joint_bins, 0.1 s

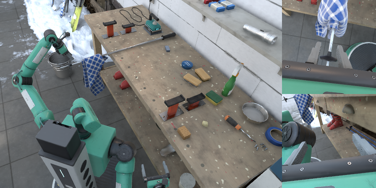R joints -49 10 130 130 -17 97 -31, 19 -428 783, 88 46 -12, 46 -89 -1, 110. L joints 122 55 -70 88 -68 108 1, 534 331 961, 33 -32 -89, -70 -72 0, 38. Torso joints 183. Camera -504 -455 1891, 67 16 -73, 29 -96 5

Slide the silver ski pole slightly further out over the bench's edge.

128 128 128 128 128 128 128 255 129 129 130 122 127 128 122 88 128
